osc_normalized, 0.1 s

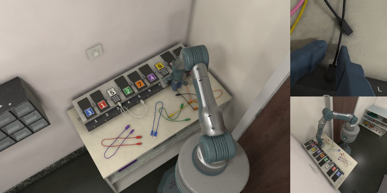R 565 -202 829, 0 5 -100, -1 100 5, 22. Base. Camera -120 429 2403, 42 -24 -88, -55 -84 -3

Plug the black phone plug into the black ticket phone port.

[0.000, -0.006, -0.003, 0.000, 0.000, 0.000, 1.00, 0.000, 0.000, 0.000]
